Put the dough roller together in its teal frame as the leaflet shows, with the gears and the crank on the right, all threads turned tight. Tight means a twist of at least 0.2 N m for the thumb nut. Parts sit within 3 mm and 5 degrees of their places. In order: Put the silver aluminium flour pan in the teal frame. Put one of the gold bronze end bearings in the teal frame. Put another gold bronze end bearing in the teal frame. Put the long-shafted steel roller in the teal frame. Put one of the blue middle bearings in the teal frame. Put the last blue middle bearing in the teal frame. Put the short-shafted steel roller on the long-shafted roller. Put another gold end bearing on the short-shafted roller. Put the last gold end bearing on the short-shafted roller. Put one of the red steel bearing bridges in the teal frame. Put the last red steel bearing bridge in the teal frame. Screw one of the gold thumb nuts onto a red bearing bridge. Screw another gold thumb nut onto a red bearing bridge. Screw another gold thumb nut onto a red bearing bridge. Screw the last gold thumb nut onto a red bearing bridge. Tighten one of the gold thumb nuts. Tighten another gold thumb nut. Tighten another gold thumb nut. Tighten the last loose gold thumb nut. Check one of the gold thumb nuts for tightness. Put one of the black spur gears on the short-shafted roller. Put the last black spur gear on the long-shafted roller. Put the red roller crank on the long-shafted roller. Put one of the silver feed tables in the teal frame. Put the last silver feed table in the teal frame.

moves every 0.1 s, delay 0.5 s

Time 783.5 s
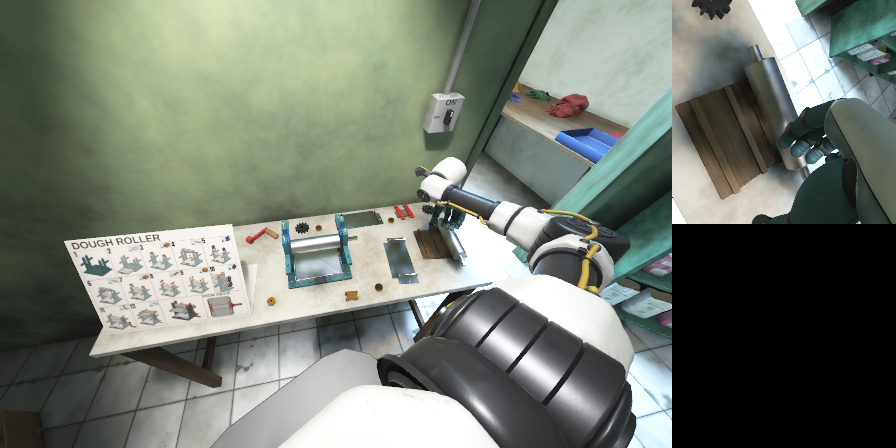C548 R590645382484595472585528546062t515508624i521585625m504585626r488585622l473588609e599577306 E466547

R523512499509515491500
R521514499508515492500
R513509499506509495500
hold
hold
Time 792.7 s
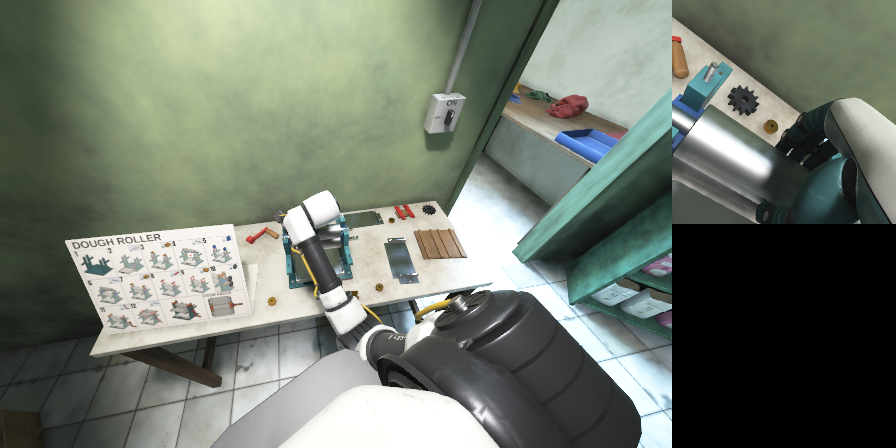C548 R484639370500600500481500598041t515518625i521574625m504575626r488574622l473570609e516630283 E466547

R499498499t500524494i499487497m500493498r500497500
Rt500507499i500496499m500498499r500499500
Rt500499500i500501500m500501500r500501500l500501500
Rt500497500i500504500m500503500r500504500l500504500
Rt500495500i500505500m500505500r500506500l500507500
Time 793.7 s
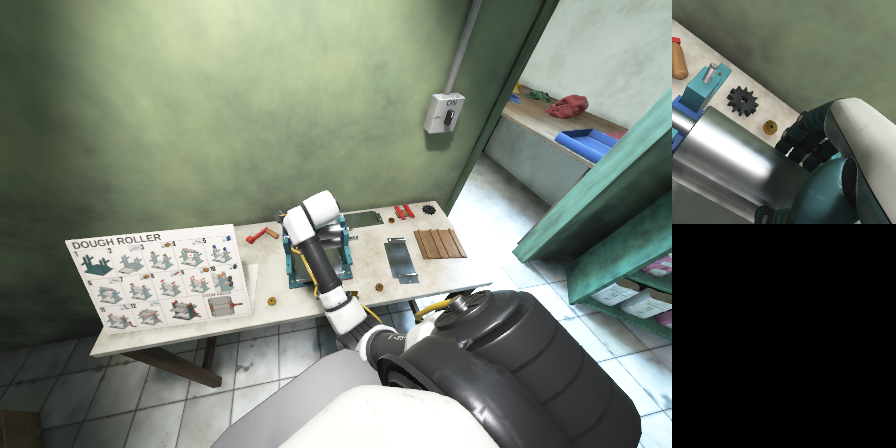C548 R484639370499600500481500598047t515515625i521577625m504577626r488577622l473573609e516630283 E466547

R499484499
R499469498
R499461498
R500472499
R500489499
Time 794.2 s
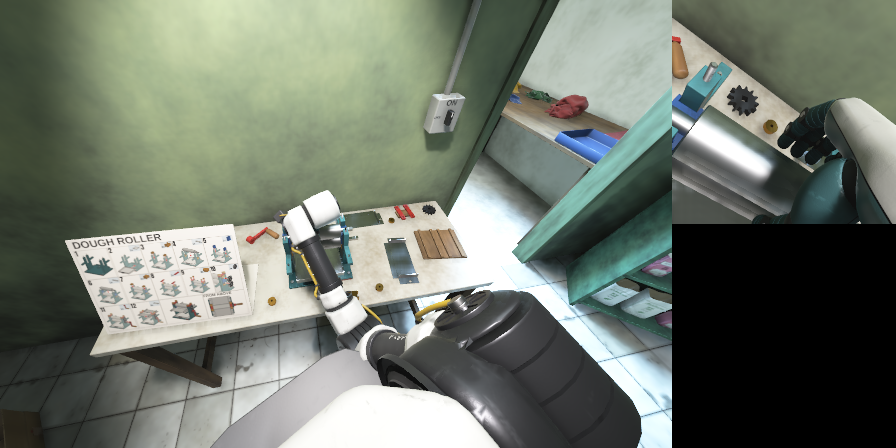C548 R484639370500600500481500598061t515508624i521585625m504585626r488585622l473586609e516630283 E466547

hold
hold
R507484507500504495500t500506500i500495500m500495500r500495500l500496500
R514471516500508490500
R518466522501510488500i500495500m500495500r500495500l500496500
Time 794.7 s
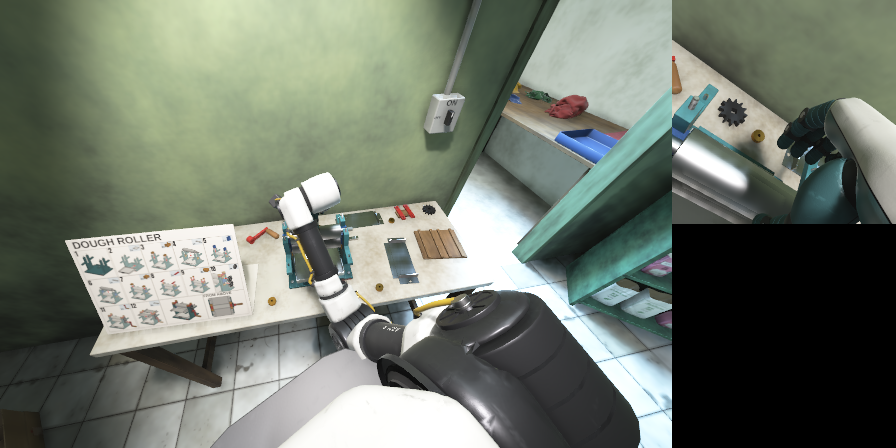C548 R484626370500600500481500598061t515509624i521584626m504585626r488585622l473587609e512627288 E466547

R518472521501511487500t500504500i500496500m500495500r500496500l500497500
R519473521500511487500t500504500m500498500l500496500
R519474521500511487500t501514498i500492499m500496499
R521475523501511487500t500504500i500497500
R521479523501510488500t500498500i500501500m500499500
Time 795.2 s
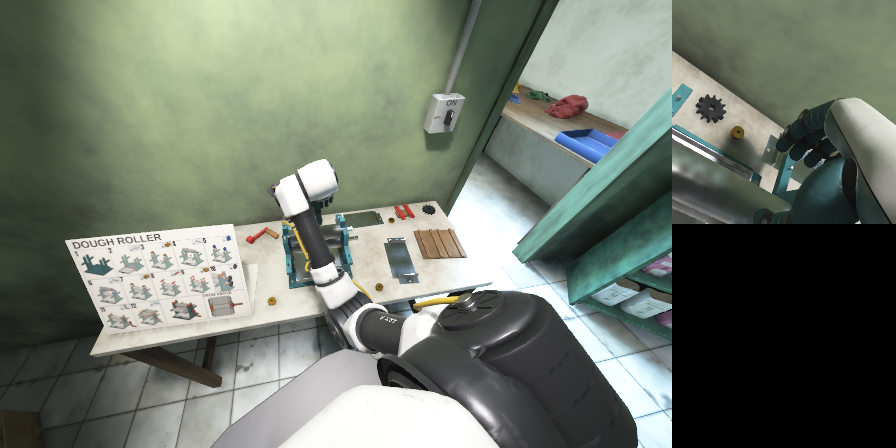C548 R488619374508600500488501599052t515514624i521580626m504581626r488581622l473583610e510624294 E466547

R515486515501506493500i500503500
Ri500502500
hold
hold
hold
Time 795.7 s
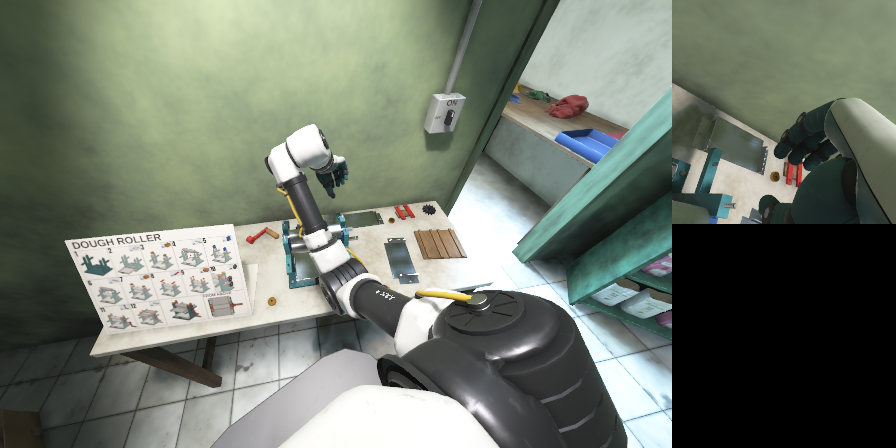C548 R500607386530595497508501600036t516523624i521573625m504576625r488578622l473579609e506613308 E466547

hold
hold
hold
hold
R499499498 B501501500
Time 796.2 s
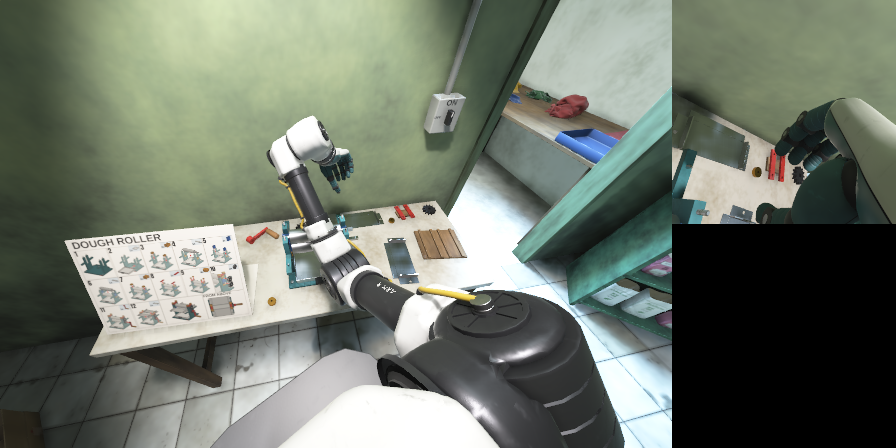C548 R502605389534594496511500599044t515517624i521576625m504576625r488578622l473579609e507610312 E466547

B503506501
B507513503
R497498498500500499500 B511519505
B514525506
B517532507
B521538508
B523542509
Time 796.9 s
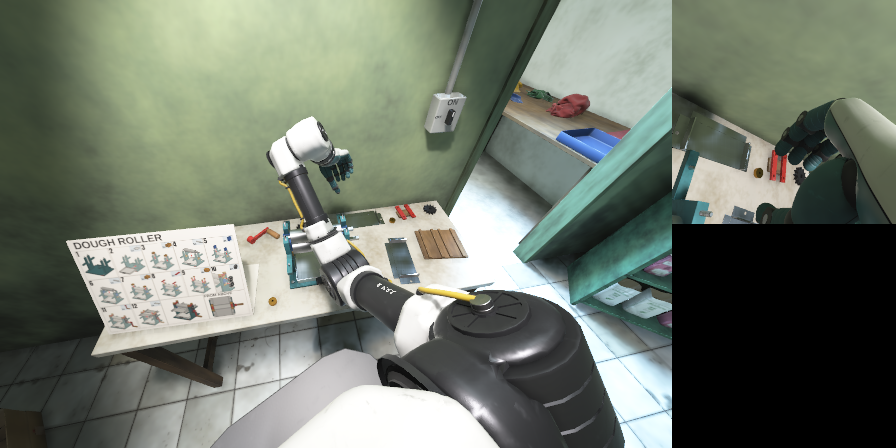C548 R502605389533594496511500599044t515517624i521576625m504576625r488578622l473579609e506610311 E466547

B526547510
R500498499 B528551511
B530555512
B532558513
B533560514
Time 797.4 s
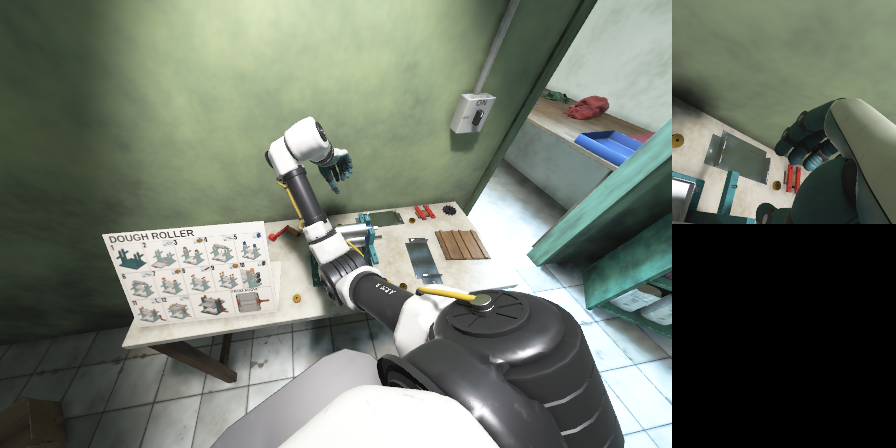C548 R502605389534594496511500599044t515517624i521576625m504576625r488578622l473579609e508610312 E466547

B534563514
B534564514
B534563514
B534564514
B533562513
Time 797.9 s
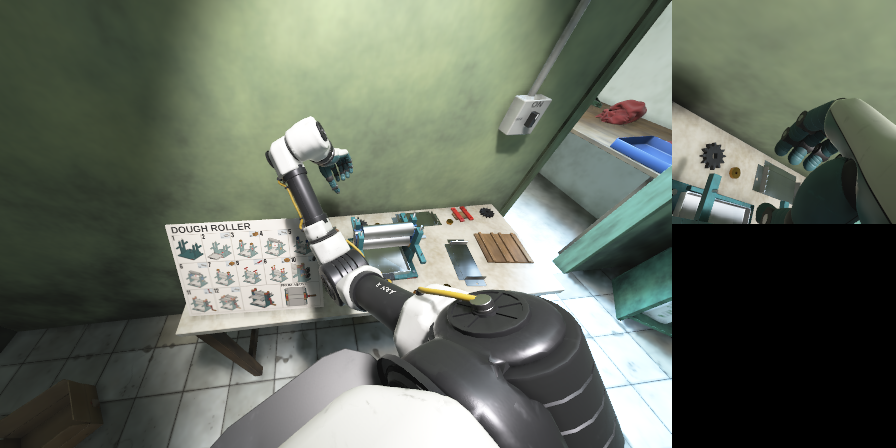C548 R502605389534594496511500599044t515517624i521576625m504576625r488578622l473579609e510610312 E466547

B533560513
B532557513
B530554512
B527550511
B525546510
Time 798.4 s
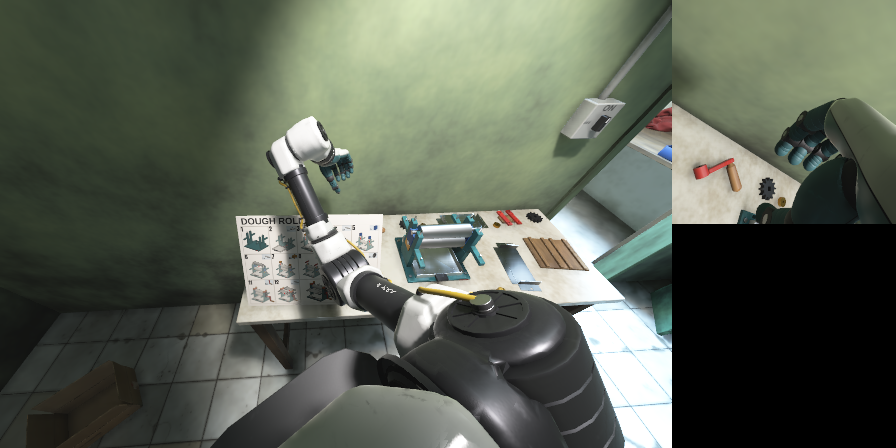C548 R502605389534594496511500599044t515517624i521576625m504576625r488578622l473579609e511610312 E466547

B522541509
B520536508
B517530507
B513524505
B509517504
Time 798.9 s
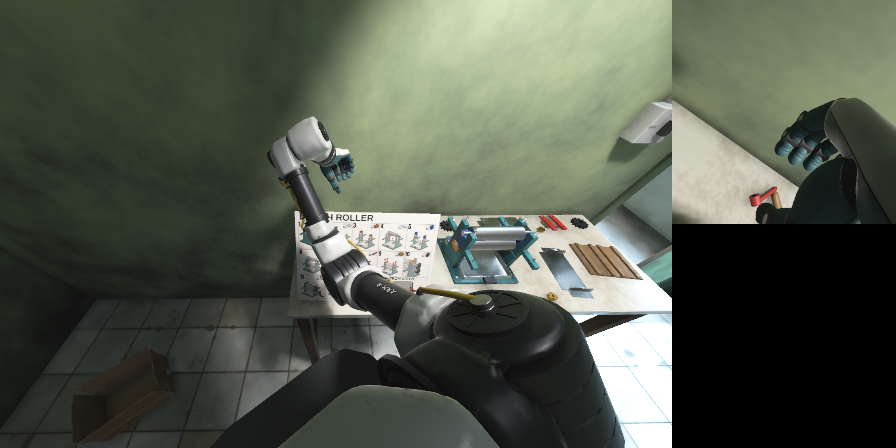C548 R503605389534594496511500599044t515517624i521576625m504576625r488578622l473579609e511610312 E466547

B506510502
hold
hold
hold
hold
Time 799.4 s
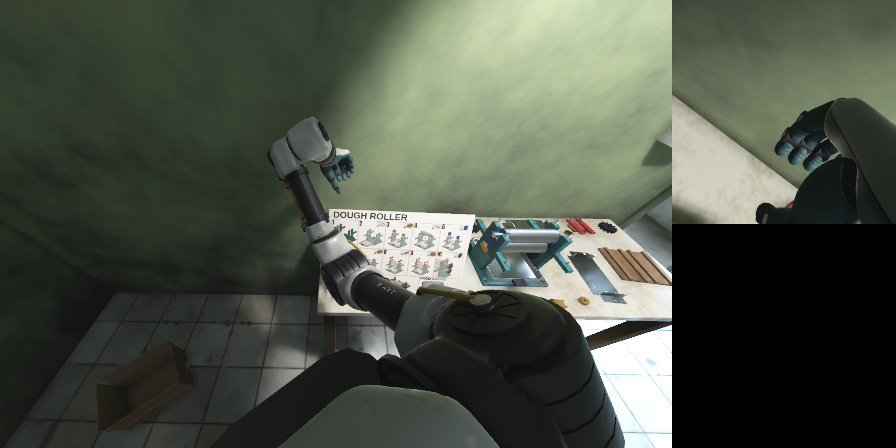C548 R503605389535594496511500599044t515517624i521576625m504576625r488578622l473579609e510610312 E466547

hold
hold
hold
hold
hold
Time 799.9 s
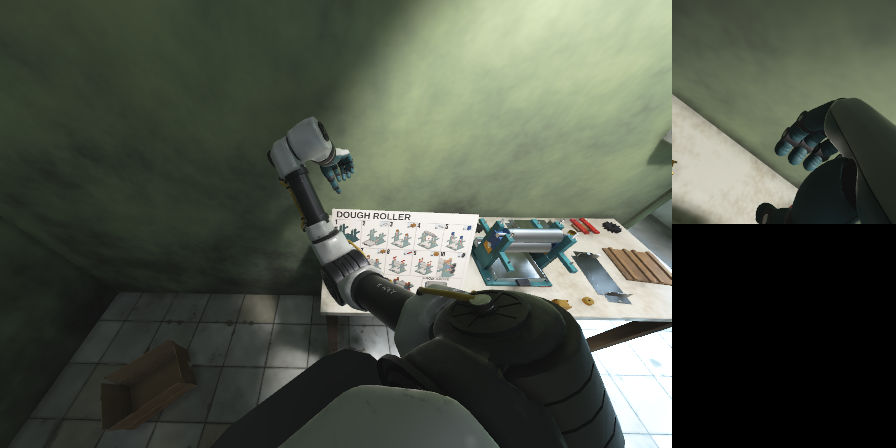C548 R503605389534594496511500599044t515517624i521576625m504576625r488578622l473579609e507610312 E466547

R501522501500505496500
R501546504499511492500
R500560506497512488500
R500558507496509486500
R500558506496503485500
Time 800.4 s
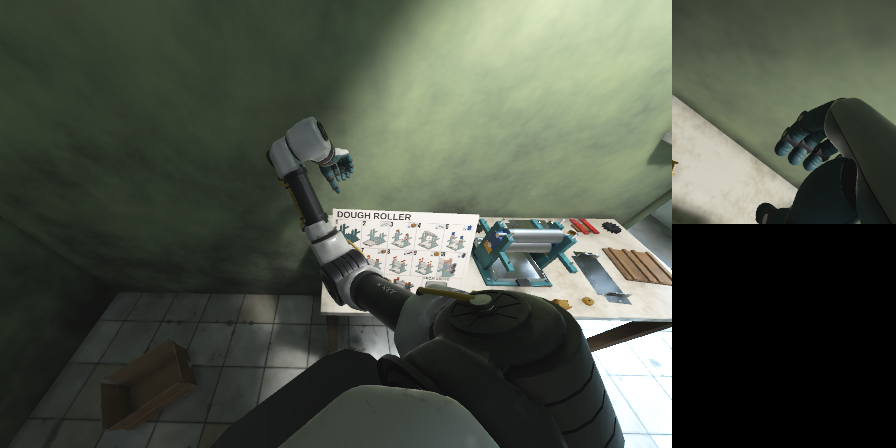C548 R502605389534594496511500599044t515517624i521576625m504576625r488578622l473579609e507610312 E466547

R501558505496497487500
R501558504498492492500
R502556503500488497500
R503551503502487502500
R503543503502488505500
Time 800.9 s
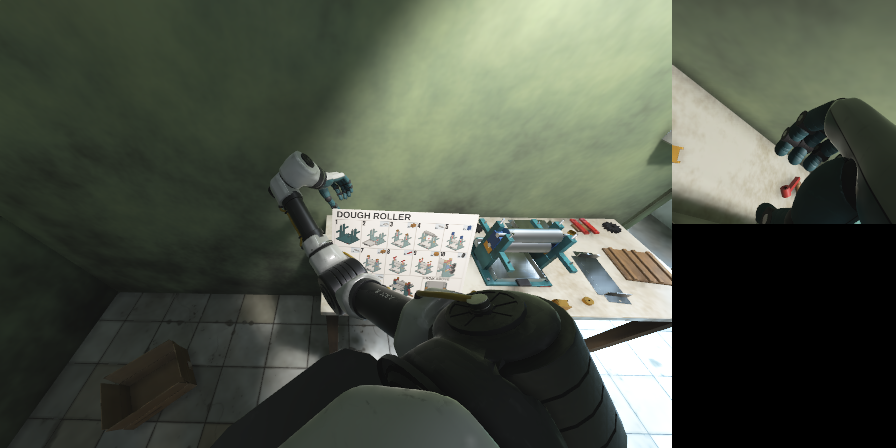C548 R504629392549586486527501596044t515517624i521576625m504576625r488577622l473579609e506613308 E466547

R502526501502492505500
hold
hold
hold
hold
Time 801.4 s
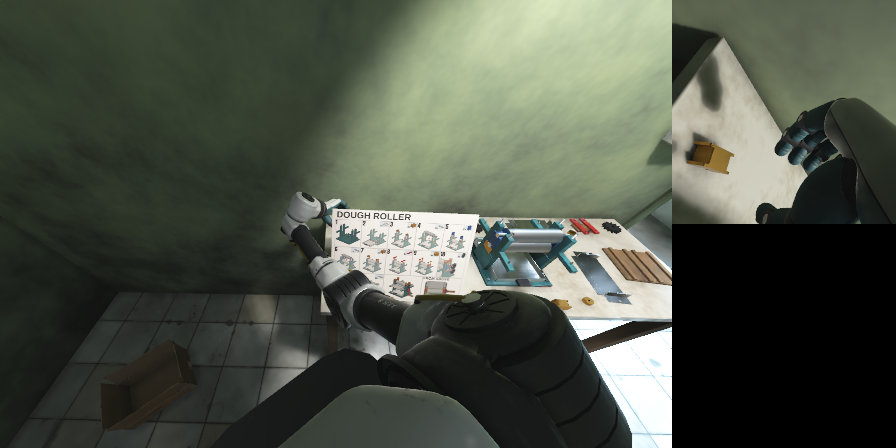C548 R505658395558581493511501599044t515517624i521576625m504576625r488577622l473579609e509617303 E466547

hold
hold
hold
hold
R500507501
R499516504
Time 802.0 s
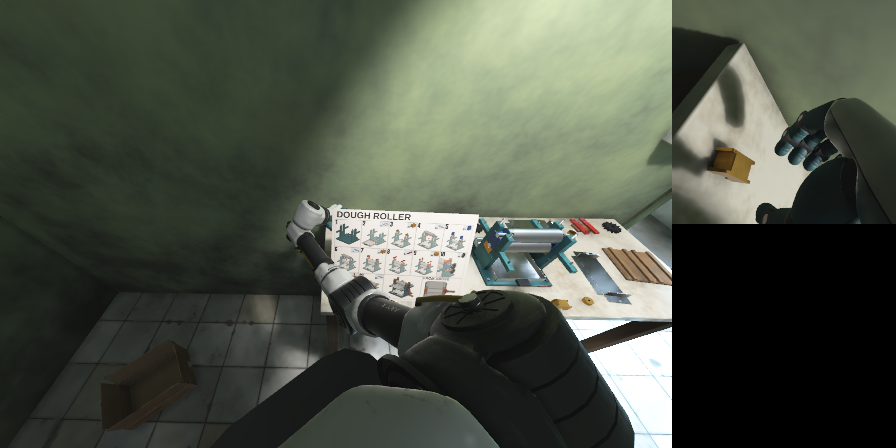C548 R505663396556583497506500600044t515517624i521576625m504576625r488577622l473579609e512620301 E466547

R499520503
R499517501
R499517499
R499515499
R499509498
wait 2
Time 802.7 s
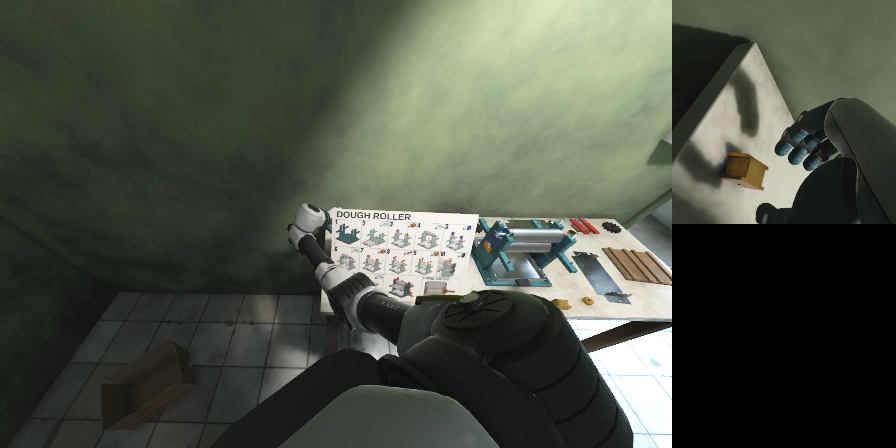C548 R505669397556583497506500600044t515517624i521576625m504576625r488577622l473579609e511619303 E466547

R500498499
hold
Rt501514500i501494501m500493501
Rt501515501m499494502
Rt501514500i500494501m499493501
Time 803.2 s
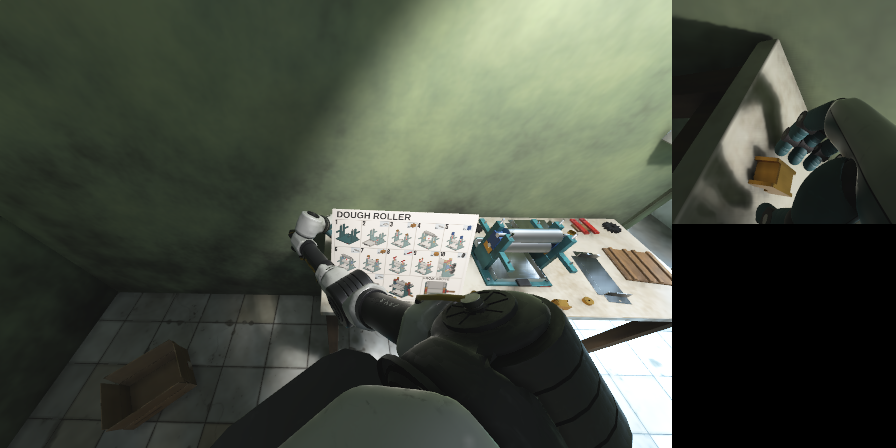C548 R505675397556583497506500600044t515517624i521576625m504576625r488577622l473579609e510618304 E466547

Rt501507500i499493500m500491499
Rt501507499i499492499m501490498
Rt501510498i500491499m501490498
Rt501514497i500491499m501490498
Rt501516496m500490498
Rt500516495i499490498m500490497
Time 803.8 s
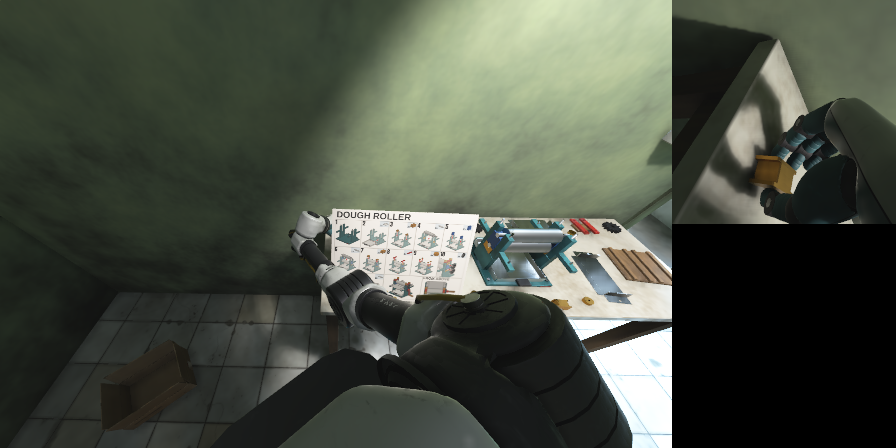C548 R505675397556583497506500600025t516531625i522570627m503570627r488577622l473579609e510618304 E466547

Rt499515496
Rt498515495
hold
hold
R495489499499497500500
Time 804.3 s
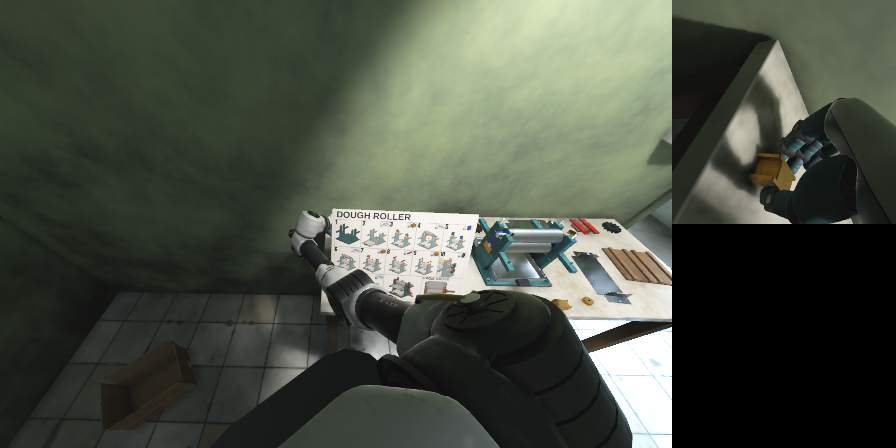C548 R505675397556583497506500600018t517532625i522565627m504565628r488577622l473579609e510618304 E466547

R490480500498493501500
R486472501498491501500
R485469500498490501500
R482461500498487502500
R481454498497485503500
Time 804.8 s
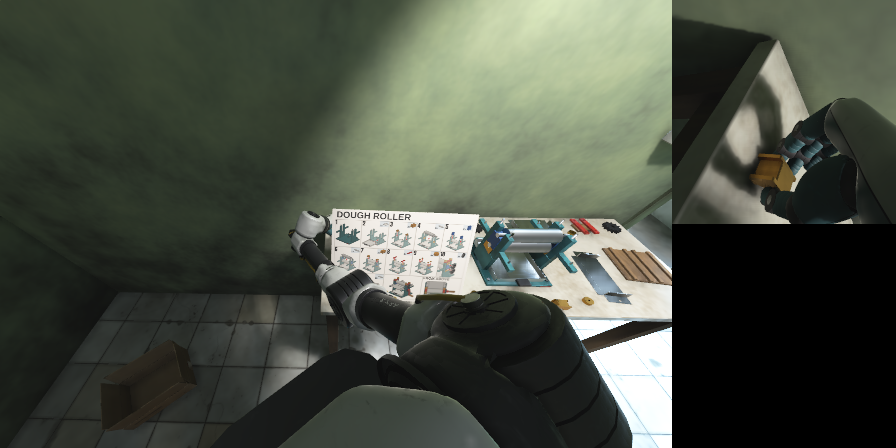C548 R505675397556583497506500600018t516531625i521564627m503565628r488577622l473579609e510618304 E466547

R483448496496483503500
R486444494496481503500
R491445492497481504500
R496448490497481505500
R501454489497481505500
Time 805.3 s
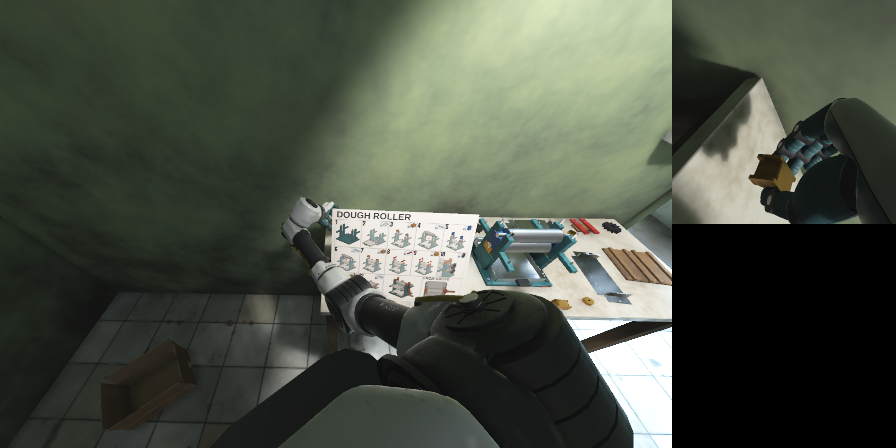C548 R497660398553585504486504599018t516531625i521564627m503565627r488577622l473579609e510619301 E466547

R503460489497481505500
R505465490498481506500
R506469491498481506500
R506472491497481505500
R506473491497481505500
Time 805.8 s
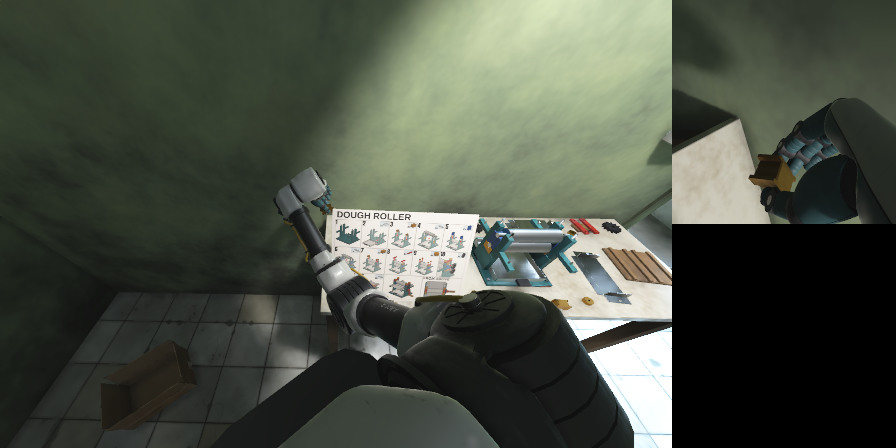C548 R491634395544589515454507589018t516531625i521564627m503565627r488577622l473579609e511620301 E466547

R505474492497481505500
R506476492497481505500
R506477492497481505500
R506480493496483505500
R503487495497489503500
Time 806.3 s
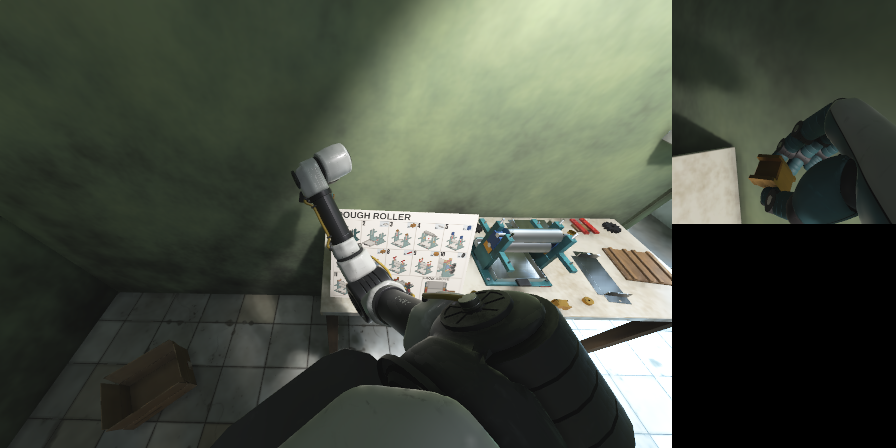C548 R493618391529593524426505567018t516531625i521564627m503565627r488577622l473579609e521619307 E466547

R501493498
hold
R499498499
hold
hold
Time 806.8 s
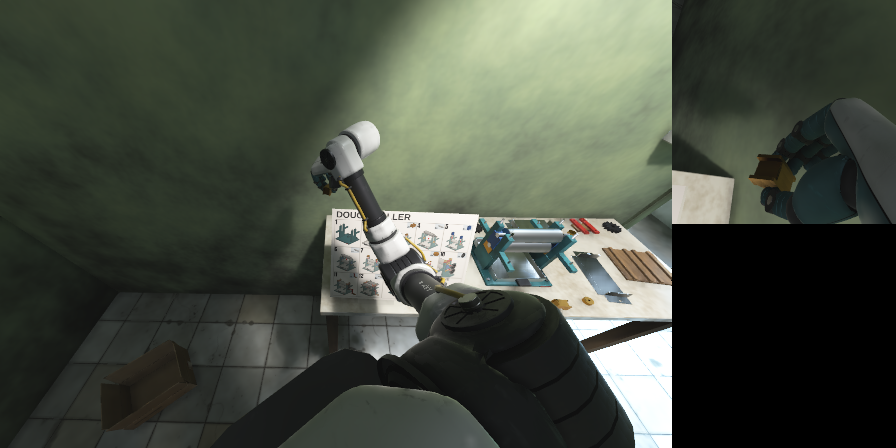C548 R495608388513595527408501540018t516531625i521564627m503565627r488577622l473579609e539613315 E466547

hold
R500499499
hold
hold
hold
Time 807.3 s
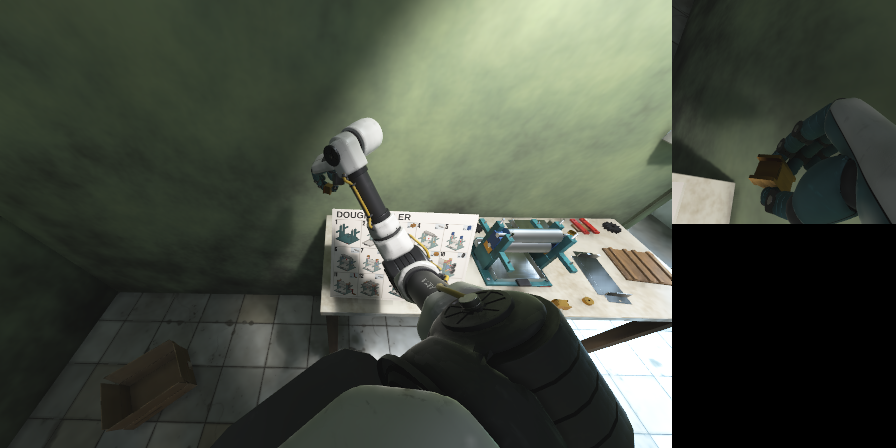C548 R495607388512596526408501538018t516531625i521564627m503565627r488577622l473579609e542612317 E466547

hold
B498498500
B496495500
B494491500
B492489499
B489486499
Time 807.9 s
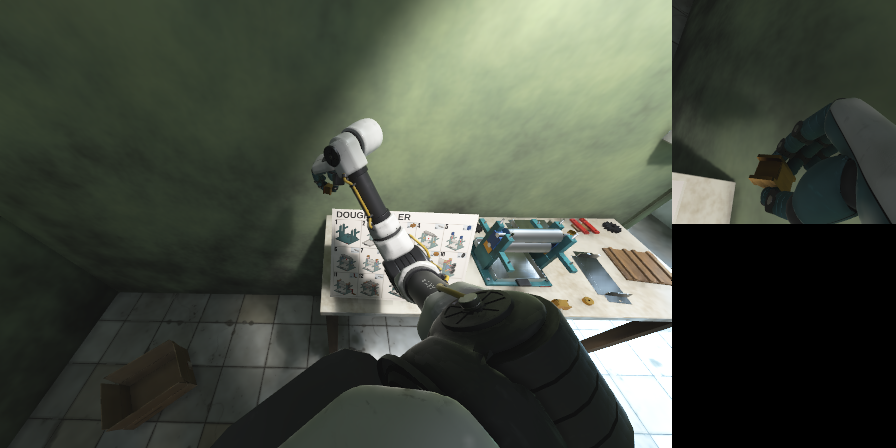C548 R495607388512596526408501539018t516531625i521564627m503565627r488577622l473579609e542612317 E466547

B487484499
B486482499
B484479499
B482477498
B480475498
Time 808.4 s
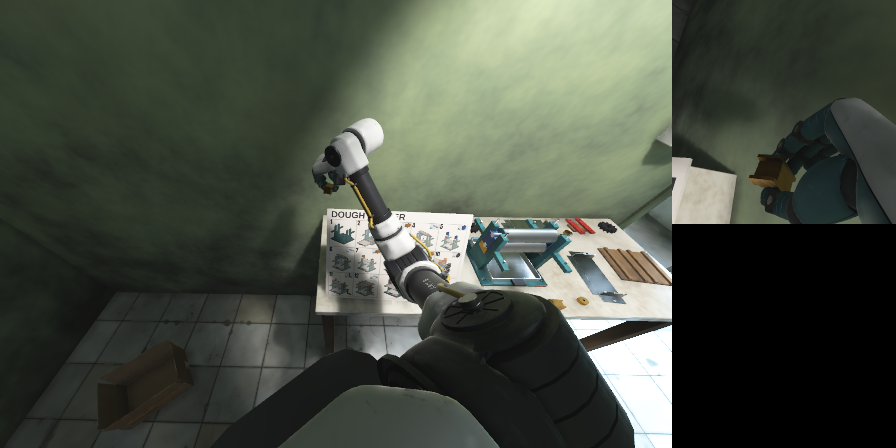C548 R496607388512596526408501539018t516531625i521564627m503565627r488577622l473579609e542612317 E466547

B479473498
B478471499
B476469498
B475467498
B474466498
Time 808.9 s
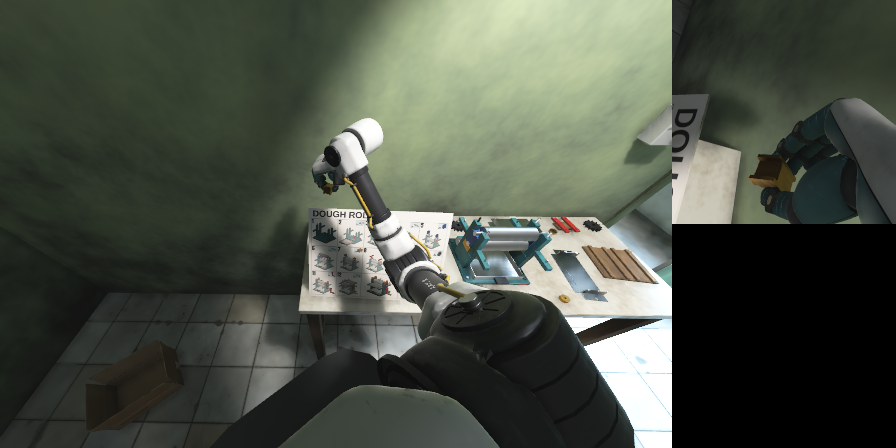C548 R496607388512596526408501539018t516531625i521564627m503565627r488577622l473579609e541612317 E466547

B473465498
B472464498
B472463498
B471463498
B471463498
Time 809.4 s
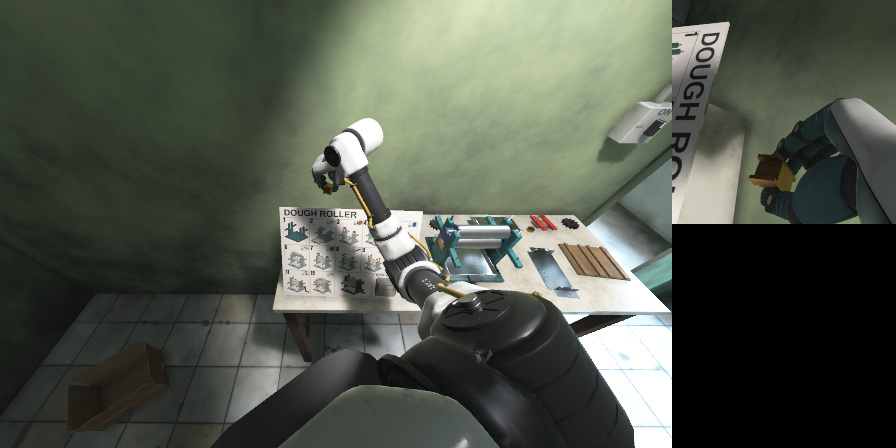C548 R495607388512596526408501539018t516531625i521564627m503565627r488577622l473579609e540612317 E466547

B470462498
B471462497
B471463497
B472463498
B472463498
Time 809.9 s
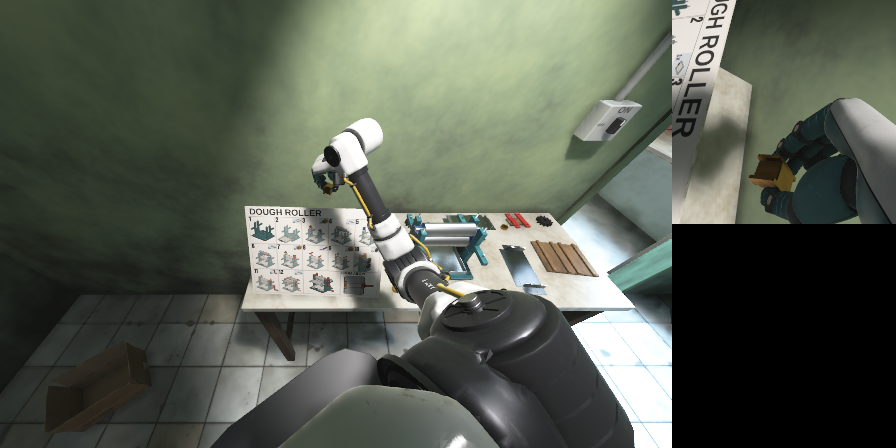C548 R495608388512596526408501539018t516531625i521564627m503565627r488577622l473579609e539612317 E466547

B472464498
B473465498
B474466498
B475468498
B476470498
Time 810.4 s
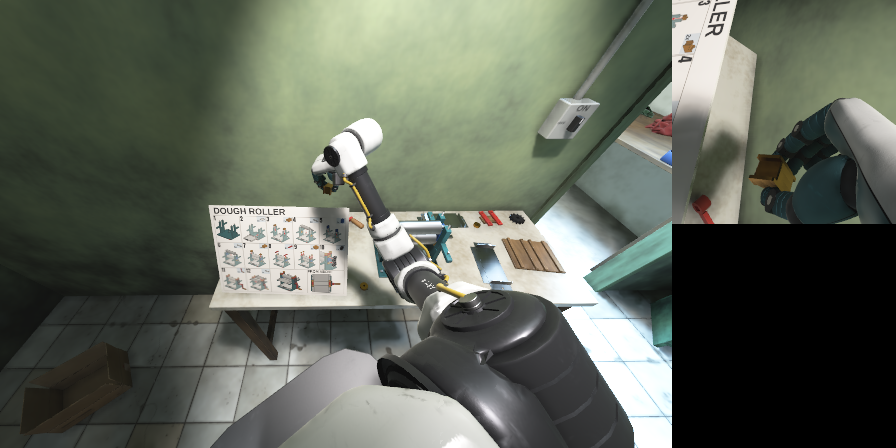C548 R495607388512596526408501539018t516531625i521564627m503565627r488577622l473579609e539612317 E466547

B478471498
B479473499
B481475499
B483478499
B484480498
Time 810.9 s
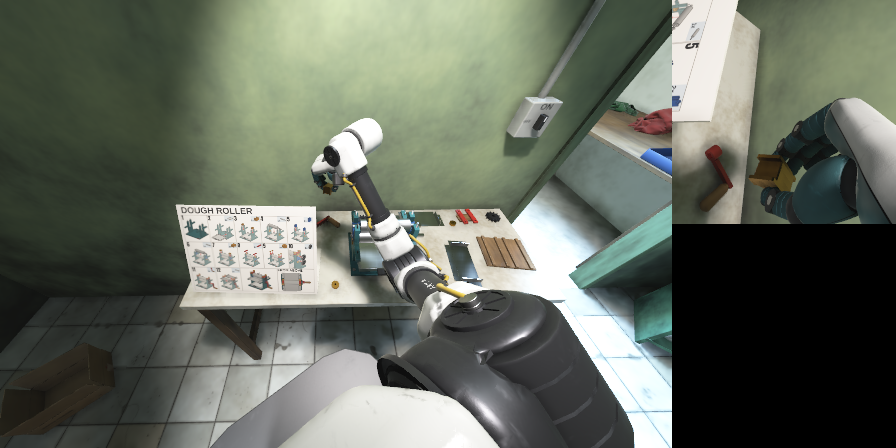C548 R495607388512596526408501539018t516531625i521564627m503565627r488577622l473579609e539612317 E466547

B486482499
B488484499
B490487499
B492490499
B494492500
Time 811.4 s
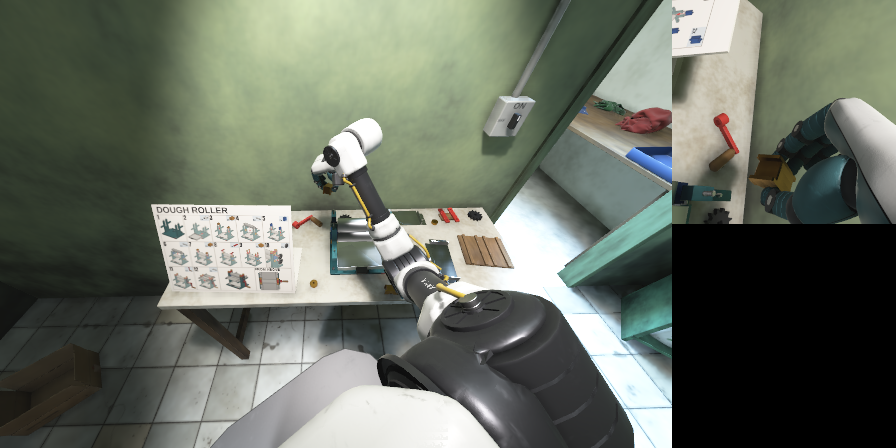C548 R495607388512596526408501539018t516531625i521564627m503565627r488577622l473579609e540612317 E466547

B496495500
hold
hold
hold
R493504492504495499500
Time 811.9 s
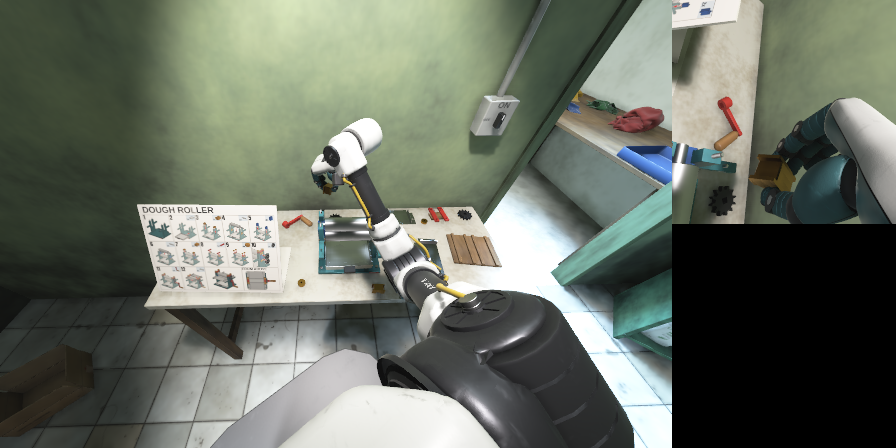C548 R495607388512596526408501539018t516531625i521564627m503565627r488577622l473579609e540612317 E466547

R489511485508489499500
R488515482510486499500
R490514485510487499500
R490515487510487499500
R490517487510486498500
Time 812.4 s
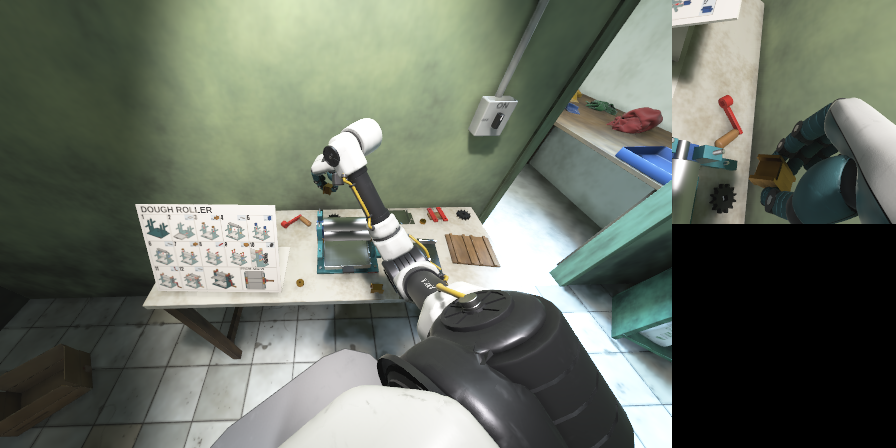C548 R495607388512596527408501538018t516531625i521564627m503565627r488577622l473579609e542612317 E466547

R492519488510486498500
R493521490509487499500
R496523493506492500500
R498521496503496500500
R499513498
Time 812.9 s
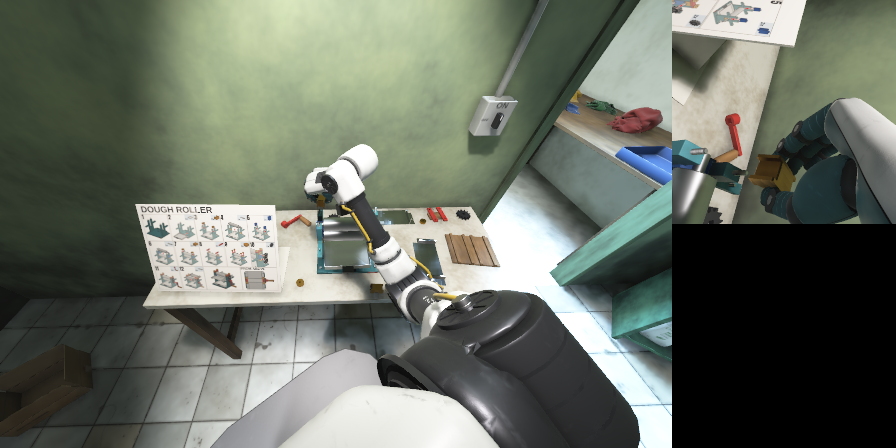C548 R489616381505589545401498515018t516531625i521564627m503565627r488577622l473579609e543620307 E466547

hold
hold
hold
hold
hold
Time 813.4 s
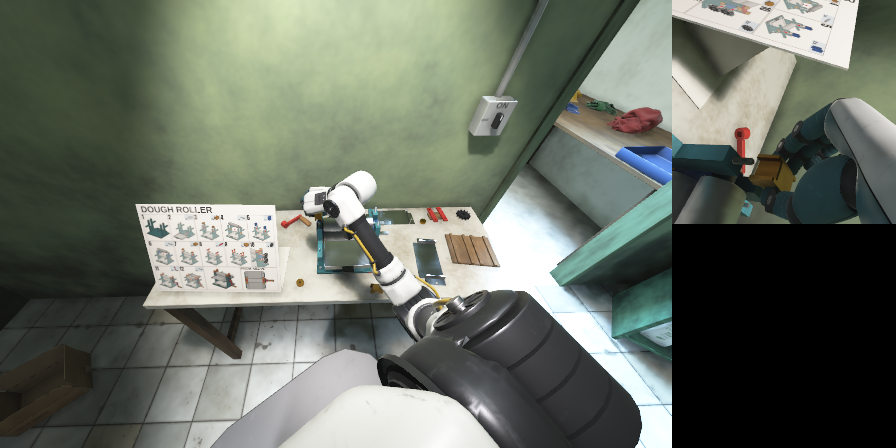C548 R487627379499584555400499500018t516531625i521564627m503565627r488577622l473579609e547625298 E466547

R499497499
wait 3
R499499498
R500500498
R500501498501499500500
R501502498
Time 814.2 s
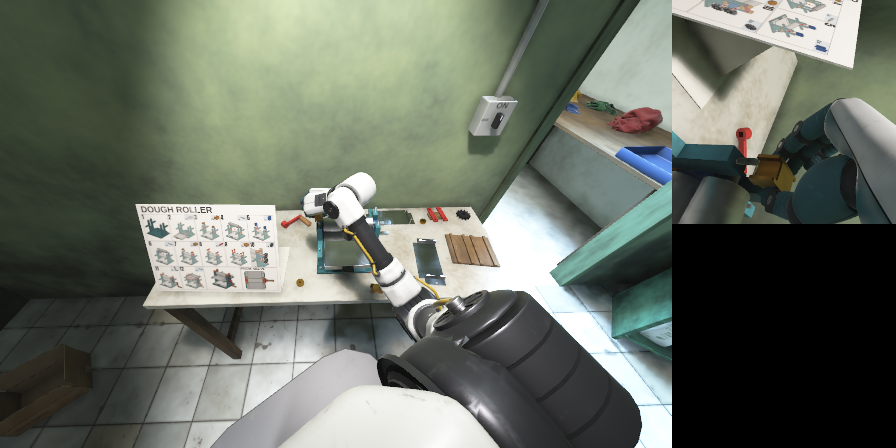C548 R486628379499584555400499500018t516531625i521564627m503565627r488577622l473579609e547625297 E466547

R500502498
R500502499
R499502500
R499502500
R498502499
R499502498
